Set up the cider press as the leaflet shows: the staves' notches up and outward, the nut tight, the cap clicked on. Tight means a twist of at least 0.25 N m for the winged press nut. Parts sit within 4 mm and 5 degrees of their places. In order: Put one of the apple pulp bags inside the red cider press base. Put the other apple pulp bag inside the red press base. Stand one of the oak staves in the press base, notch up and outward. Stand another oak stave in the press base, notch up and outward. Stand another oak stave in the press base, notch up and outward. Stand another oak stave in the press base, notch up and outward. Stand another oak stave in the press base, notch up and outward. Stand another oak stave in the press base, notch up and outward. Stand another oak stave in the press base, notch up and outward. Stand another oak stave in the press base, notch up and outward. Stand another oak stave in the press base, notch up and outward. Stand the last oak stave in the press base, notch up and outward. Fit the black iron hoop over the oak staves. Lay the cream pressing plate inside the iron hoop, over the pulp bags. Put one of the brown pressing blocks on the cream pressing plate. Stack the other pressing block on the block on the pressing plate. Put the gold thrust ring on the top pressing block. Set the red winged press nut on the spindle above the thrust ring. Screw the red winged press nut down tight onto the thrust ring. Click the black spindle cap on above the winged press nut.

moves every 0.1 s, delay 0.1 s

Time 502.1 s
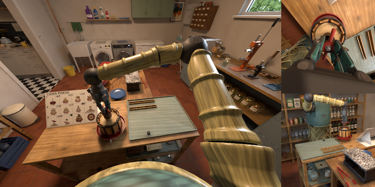C540 R442616350500600500563500577029e559531362 E492540

hold
R500500499500512500500
R500500499500525500500e498492497
R500500499500534500500
R500500500500542500500e496485494
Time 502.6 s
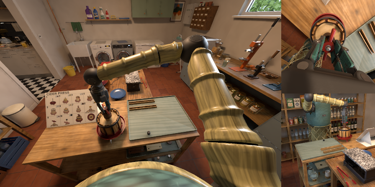C540 R442616350500600500585500553029e558527361 E492540

R500500500499548500500
R500500500499551500500e495480491
R500500499500552500500e494479490
R500500499500552500500e493478489
R500500499500553500500e492477488
